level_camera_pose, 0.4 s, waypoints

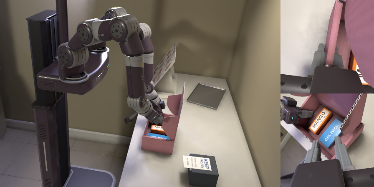R 119 685 1072, 40 72 56, 63 23 -74, 30. L 189 837 1288, 45 89 -8, -18 0 -98, 13. Base. Camera 1667, 4 46 89, 100 -8 0
R530671518540572556563523426030 L547709572545589492482500402013 B500500500

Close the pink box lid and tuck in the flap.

R530663517538575554590485458046 L547711572545589492481500402000
